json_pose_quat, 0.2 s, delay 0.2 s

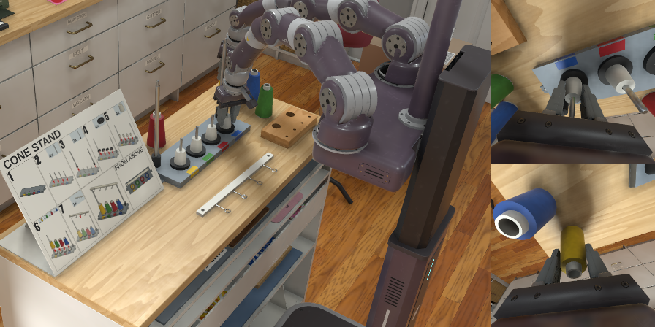R 652 -293 58, 17 -3 -98, 18 98 1, 46. L 523 -88 38, 17 -9 -98, 50 86 0, 31. Base. Camera -371 1495 1188, 37 -72 -59, -85 -51 9
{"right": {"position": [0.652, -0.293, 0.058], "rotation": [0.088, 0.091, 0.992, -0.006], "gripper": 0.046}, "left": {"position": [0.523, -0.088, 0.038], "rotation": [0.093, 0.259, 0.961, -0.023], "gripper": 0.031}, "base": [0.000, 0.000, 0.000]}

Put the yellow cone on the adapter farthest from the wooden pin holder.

{"right": {"gripper": 0.040}, "left": {"position": [0.523, -0.088, 0.035], "rotation": [0.092, 0.259, 0.961, -0.023], "gripper": 0.045}}
